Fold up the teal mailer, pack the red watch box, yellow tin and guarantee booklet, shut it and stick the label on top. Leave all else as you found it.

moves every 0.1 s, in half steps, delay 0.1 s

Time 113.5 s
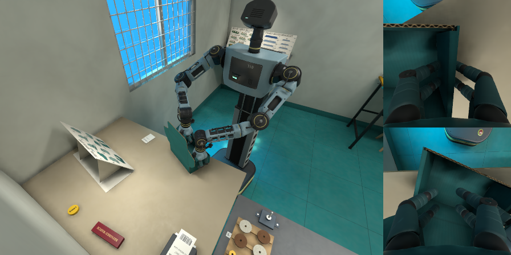C542 R489701444499600499584501445031t519476631i519524631m481524630r481476631e485636519 L510718411500600500557500418017t518515629i519483628m481483629r481515629e584644421

R494478529 Li500520492m500520492r500480491
R498492510 Lt500489495i500521491m500521491r500479490
Lt500488495m500522490r500478489
Lt500487494i500523490m500523489r500477488
Li500524489m500524489r500476488
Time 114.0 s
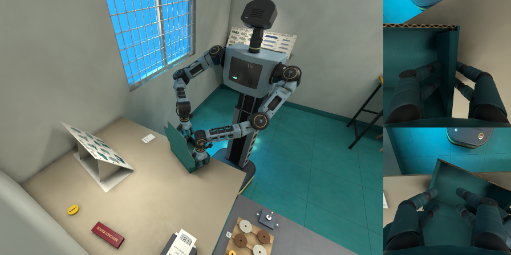C542 R488697450499600499584500445031t519476631i519524631m481524630r481476631e482634526 L510718411500600500557500418016t518515628i519483628m481483629r481515629e584644421

Lt500486494i500525489m500525488r500475487
R503500497 Lt500485493i500526488m500526487r500474486
Li500527487m500527487r500473485
R503500494 Lt500484492i500527486m500528486r500472484
R503500497
hold
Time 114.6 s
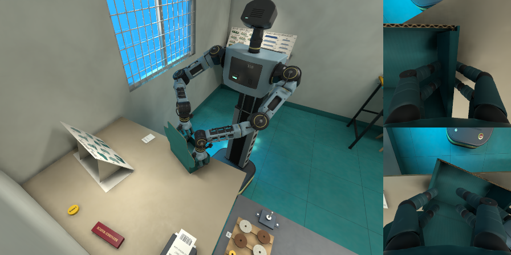C542 R488697449499600499584500445031t519476631i519524631m481524630r481476631e483634525 L510718411500600500557500418015t518515628i519484628m481484628r481515628e584644421

hold
hold
hold
R501500499
hold
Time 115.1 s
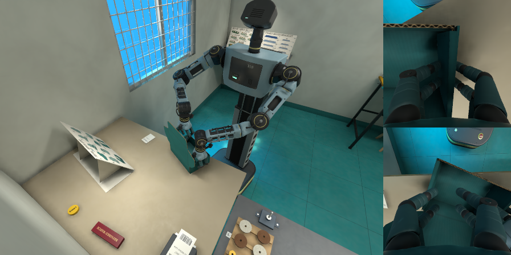C542 R488697449499600499584500445031t519476631i519524631m481524630r481476631e483634525 L510718411500600500557500418015t518515628i519484628m481484628r481514628e584644421

hold
hold
Li500520490m500521489
hold
hold
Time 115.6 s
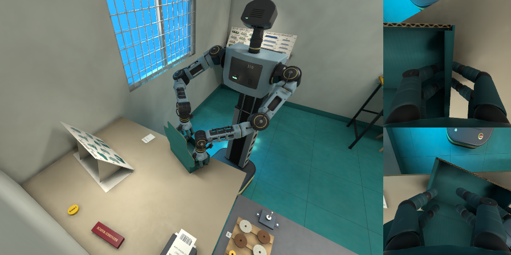C542 R488697449499600500584501445031t519476631i519524631m481524630r481476631e483634525 L511719410500600499558499418004t518511626i519491626m481491626r481510627e584644421

L504504496500490500500
L506504492500478500500
L506504489500470500500t500489495i500517492m500519490r500478487
L508504488501466499500
L506504489501466499500
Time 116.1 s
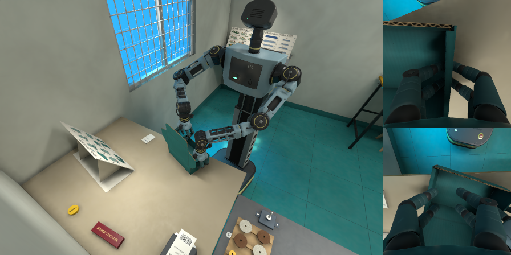C542 R488697449499600500584501445031t519476631i519524631m481524630r481476631e483634525 L511719409500600499567499426004t518511626i519491626m481490627r481509626e584644421

L505504490500466500500
L503504492500466500500
L502504493501468501500
L502504493501476501500
L502502496
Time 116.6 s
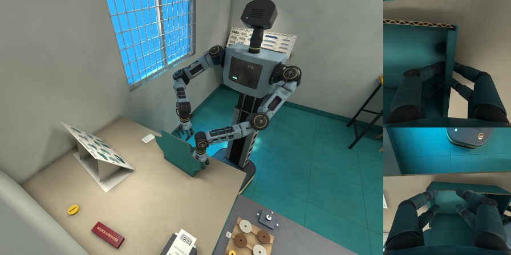C542 R488697449499600500584501445031t519476631i519524631m481524630r481476631e483634525 L511719407501600499583499445004t518511627i519491626m481489627r481509626e584644422

L502502496
L502500496t501489495i500515492m500519490r500480488
L502500496t501491496i500513494m500517492r500482490
L502498496500500500500t500494498i500508497m500513495r500486493
L502498496t500498500i500502500m500507498r500492497
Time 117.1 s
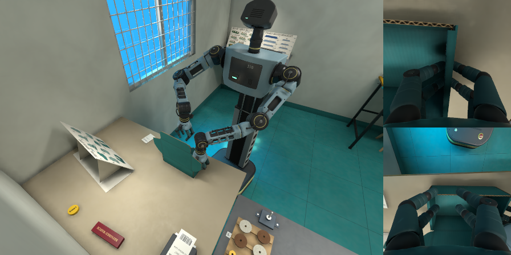C542 R488697449499600500584501445031t519476631i519524631m481524630r481476631e483634525 L511719406501600499585499448004t519511627i519491627m481489627r481509626e583644422

L502494496t500500501i500500501m500503499r500496498
L503480497t500499500i500501500m500502499r500498499
L501462499t500500499i500500499m500500499r500500499
L503440500t500502499i500498499m500498500r500502500
L503428500500496500500t500500499i500501499m500501499r500499499
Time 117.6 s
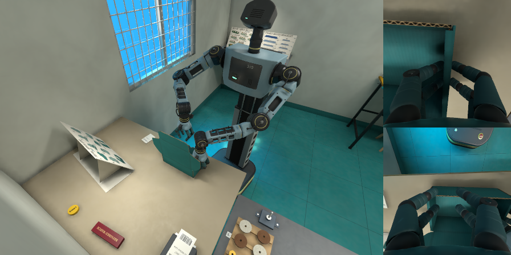C542 R488697449499600500584501445031t519476631i519524631m481524630r481476631e483634525 L511715406501600499585499448008t518513627i519489628m481487628r481511627e584644421

L506438500500478500500t500501500i500499500m500500499r500501500e509488481
L507458499500456500500t500505501i500494501m500495500r500507501
L509476498500430500500t500511503i500490502m500490502r500512503
L509488498500412500500t500513503i500489503m500488503r500512503
L510492496503402500500i500490503r500510503
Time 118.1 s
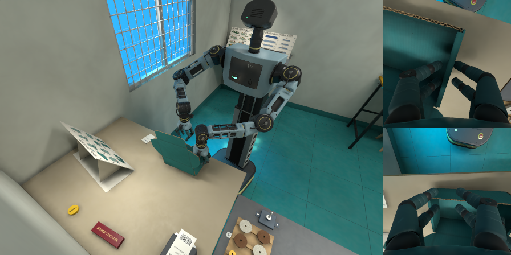C542 R488697449499600500584501445031t519476631i519524631m481524630r481476631e483634525 L512704405501600499597499475023t518521629i519482629m481480629r481519629e587643417

L510494496501398501500i500491502m500493502r500508502
L510496496500398500500t500502501
L510496496500398500500t500503500i500495500m500496500r500505500
L510496496500400500500t500502501r500503500
L510496496500404500500t500502500i500497500m500498500r500503500
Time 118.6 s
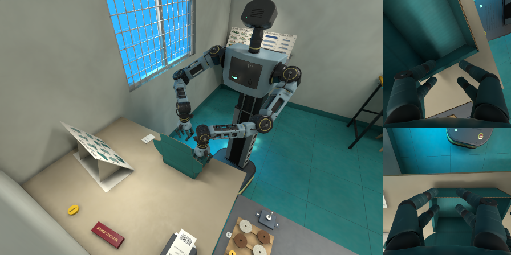C542 R488697449499600500584501445031t519476631i519524631m481524630r481476631e483634525 L513703404501600500586499550042t518529631i519471631m481471631r481529631e588646419

L509498498500422500500
L507504499500442500500t500501500
L506514500500468500500
L503522500
L503528503500496500500
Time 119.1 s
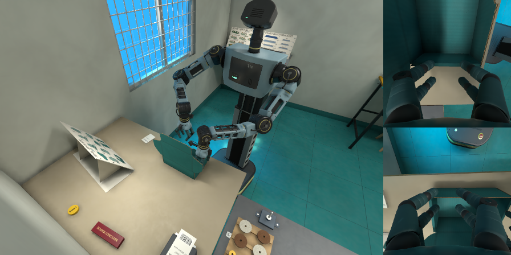C542 R488697449499600500584501445031t519476631i519524631m481524630r481476631e483634525 L514705404501600501553499585046t518531631i519469631m481469631r481531631e589648422

L501528501
L504522502
L506518500
L506504500i500499502
L504490499
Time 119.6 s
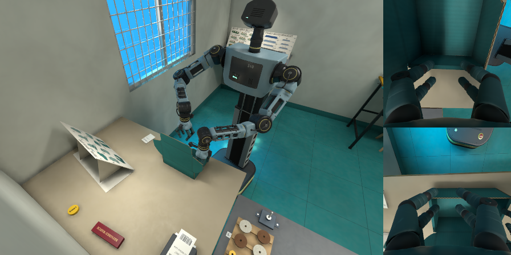C542 R488697449499600499584501445031t519476631i519524631m481524630r481476631e483634525 L514707404499600500552501585046t518531631i519469630m481469631r481531631e588649423

L503476500
L503466500i500499502
L504470502i500500501
Li500500499
hold
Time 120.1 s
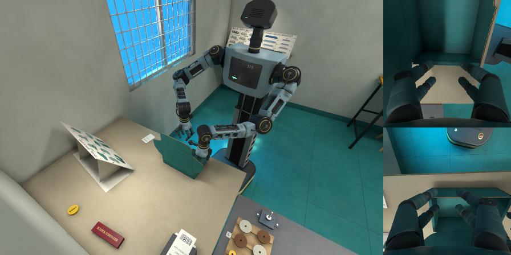C542 R488697449499600500584501445031t519476631i519524631m481524630r481476631e483634525 L514702404500600501552499585047t518531631i519468632m481469631r481531631e589648422

hold
L501500501
hold
hold
L506498503
L506496503
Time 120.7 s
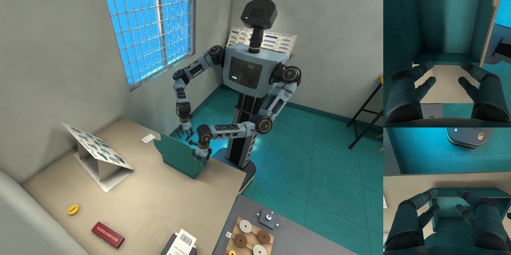C542 R488697449499600500584501445031t519476631i519524631m481524630r481476631e483634525 L514702404501600501552499585047t518531631i519468631m481469631r481531631e588648422

hold
hold
hold
Le501488483
L501498501e505474463
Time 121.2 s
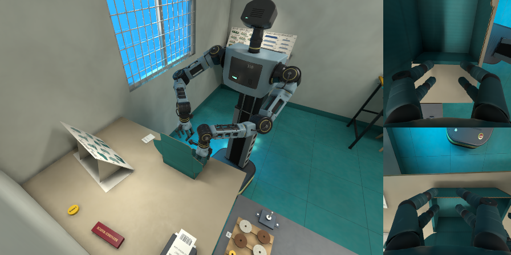C542 R488697449499600500584501445031t519476631i519524631m481524630r481476631e483634525 L515702404501600501552499585047t518531631i519468631m481469631r481531631e589648422

Le507460448
Le506452444
Le501444445
L503498500e498440450
Le494436457
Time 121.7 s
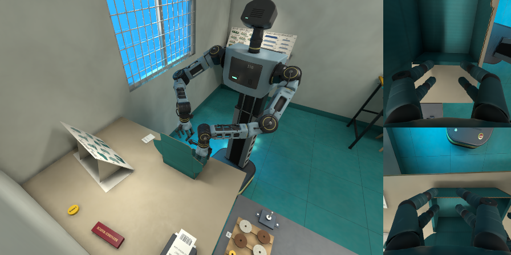C542 R488697449499600500584501445031t519476631i519524631m481524630r481476631e483634525 L514702404501600500553499585047t518531631i519468631m481469631r481531631e590641412

L504498502e490432463
Le486430470
Le481428476
Le478436485
hold
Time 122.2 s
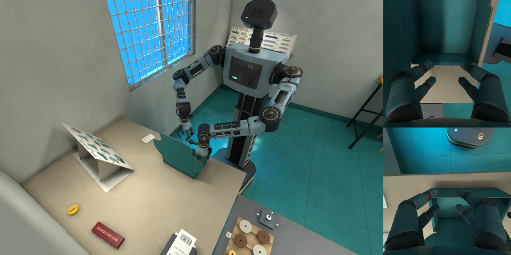C542 R488697449499600500584501445031t519476631i519524631m481524630r481476631e483634525 L515702404501600500552499585047t518531631i519468631m481469631r481531631e588626404

hold
L503498500
hold
hold
R503500506 L504494502
R508504533497502497500 L517470501
